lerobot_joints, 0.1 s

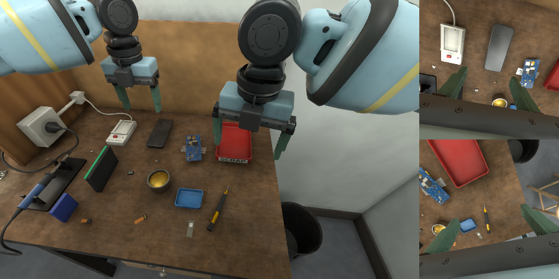R joints 132 16 -80 94 97 -101 -89, 498 -29 139, 0 0 -100, -20 -98 0, 110. L joints 135 36 -90 77 97 -98 42, 615 243 129, -1 -1 -100, 1 -100 1, 76. Torso joints 267. Base. Head 8 45. Camera 236 11 410, 70 10 -71, 14 -99 0
{"right_j1.pos": 131.9, "right_j2.pos": 16.4, "right_j3.pos": -80.2, "right_j4.pos": 94.3, "right_j5.pos": 97.3, "right_j6.pos": -101.3, "right_j7.pos": -89.2, "right_grip.pos": 100, "left_j1.pos": 135.5, "left_j2.pos": 36.0, "left_j3.pos": -89.8, "left_j4.pos": 77.0, "left_j5.pos": 97.2, "left_j6.pos": -97.9, "left_j7.pos": 42.2, "left_grip.pos": 69, "t1.pos": 267.4, "forward.pos": 0.0, "left.pos": 0.0, "turn_left.pos": 0.0, "pan.pos": 7.8, "tilt.pos": 45.1}

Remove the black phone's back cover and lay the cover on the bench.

{"right_j1.pos": 131.3, "right_j2.pos": 16.5, "right_j3.pos": -79.4, "right_j4.pos": 94.5, "right_j5.pos": 96.6, "right_j6.pos": -101.6, "right_j7.pos": -113.3, "right_grip.pos": 100, "left_j1.pos": 132.7, "left_j2.pos": 30.3, "left_j3.pos": -90.4, "left_j4.pos": 69.3, "left_j5.pos": 95.1, "left_j6.pos": -95.2, "left_j7.pos": 39.9, "left_grip.pos": 69, "t1.pos": 268.7, "forward.pos": 0.0, "left.pos": 0.0, "turn_left.pos": 0.0, "pan.pos": 7.8, "tilt.pos": 45.1}
